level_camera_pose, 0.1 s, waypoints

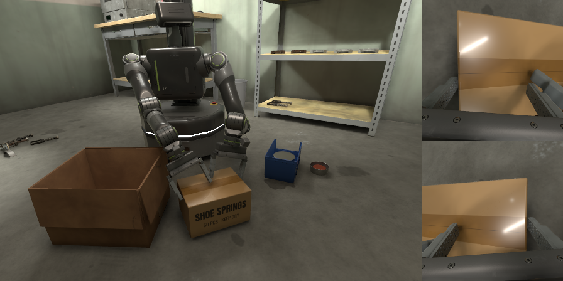R -77 466 666, 45 82 -37, -84 25 -48, 110. L 39 463 735, -21 93 -31, -92 -29 -27, 110. Camera 616, -2 39 92, 100 4 0
R481617417545582463416525452110 L510616434479593469408471473110

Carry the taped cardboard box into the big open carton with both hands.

R483596418545581463416525452110 L508595433472590466410463477110
